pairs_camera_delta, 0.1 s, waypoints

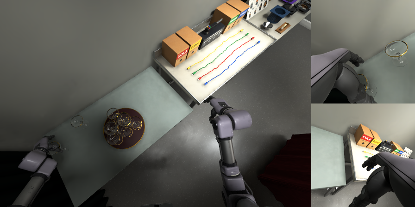R 305 39 707, 0 36 93, -5 -93 36, 96, tips 15 -8 124, 26 102 125, 5 103 125, -11 40 66, -27 38 60. L -627 257 776, 0 36 93, 72 65 -25, 96, tips 15 12 123, 26 -105 124, 5 -106 125, -11 -40 66, -27 -38 59. Base. Head -3 69. Camera 1011, 0 -36 -93

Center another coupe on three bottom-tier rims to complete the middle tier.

R: position x=-1 y=+1 z=+0 rotation rx=+0.0 ry=-0.2 rz=-0.6 grip=+1 thumb thumb_x=+0 thumb_y=+0 thumb_z=+0 index index_x=+0 index_y=+0 index_z=+1 middle middle_x=+0 middle_y=+0 middle_z=+0 ring ring_x=+0 ring_y=+0 ring_z=+0 little little_x=+0 little_y=-1 little_z=-1 | L: position x=-60 y=+25 z=+23 rotation rx=+0.0 ry=-3.0 rz=-6.6 thumb thumb_x=+0 thumb_y=+0 thumb_z=+0 index index_x=+0 index_y=+0 index_z=+0 middle middle_x=+0 middle_y=+0 middle_z=+0 ring ring_x=+0 ring_y=+0 ring_z=+0 little little_x=+0 little_y=+0 little_z=+0 | base forward=+0 left=+0 turn_left=+0.0 | head pan=-0.9 tilt=+0.0
